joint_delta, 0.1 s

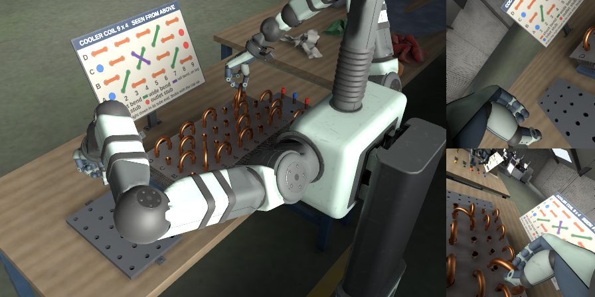R joints 158 12 -1 119 -22 -14 -29, 470 -134 1122, -10 17 -98, 82 58 2, 7, tips 12 15 106, 16 35 97, 4 35 95, -8 28 56. L joints 151 75 46 114 69 2 -55, 468 379 1114, -1 1 -100, -100 1 1, 18, tips 13 -4 104, 16 -35 98, 4 -35 94, -8 -27 57. Torso joints 802. Base. Camera -284 782 1838, 51 -59 -63, -75 -66 0

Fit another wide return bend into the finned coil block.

R461455566484498526521493t500507499i500498499m500498498r500500501 L500500500500500500500499t500500500i500500500m500500500r500500500 B500500500
